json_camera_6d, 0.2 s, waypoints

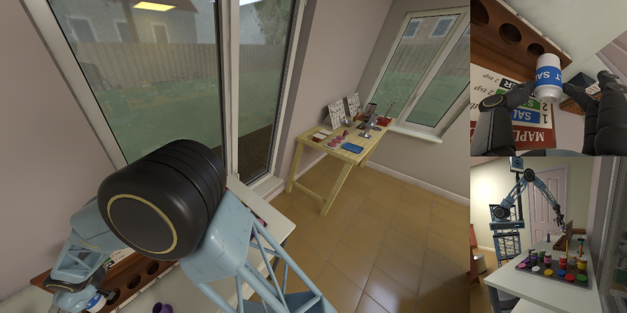R -525 495 557, -40 74 55, -23 49 -84, 48, tips 0 -37 175, 30 99 175, 0 34 177, -30 100 175. Base. Camera 929, 0 -82 -57
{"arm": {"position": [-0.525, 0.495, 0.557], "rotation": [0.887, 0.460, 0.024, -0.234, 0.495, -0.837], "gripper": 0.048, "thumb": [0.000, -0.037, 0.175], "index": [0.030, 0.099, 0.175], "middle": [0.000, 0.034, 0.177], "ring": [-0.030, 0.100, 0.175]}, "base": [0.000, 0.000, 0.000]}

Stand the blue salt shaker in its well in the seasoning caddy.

{"arm": {"position": [-0.568, 0.524, 0.561], "rotation": [0.806, 0.586, 0.083, -0.289, 0.511, -0.809], "gripper": 0.034, "thumb": [0.000, -0.012, 0.168], "index": [0.030, 0.099, 0.175], "middle": [0.000, -0.001, 0.164], "ring": [-0.030, 0.100, 0.175]}, "base": [0.000, 0.000, 0.000]}
